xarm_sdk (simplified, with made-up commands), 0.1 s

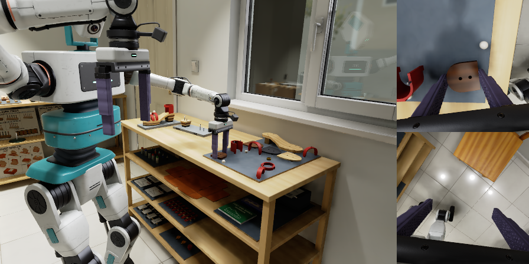R 459 -277 319, 0 0 -100, 0 -100 0, 128. L 490 364 20, 0 0 -100, -35 -94 0, 65. Base. Camera 837 -778 472, -36 89 -28, 93 38 1
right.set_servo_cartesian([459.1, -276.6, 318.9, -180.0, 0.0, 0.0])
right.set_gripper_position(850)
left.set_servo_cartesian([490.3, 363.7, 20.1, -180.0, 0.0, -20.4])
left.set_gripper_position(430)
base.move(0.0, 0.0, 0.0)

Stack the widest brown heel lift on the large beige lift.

right.set_servo_cartesian([459.3, -276.5, 318.9, -180.0, 0.0, 0.0])
left.set_servo_cartesian([490.3, 363.7, 48.1, -179.9, 0.1, -20.4])
left.set_gripper_position(363)
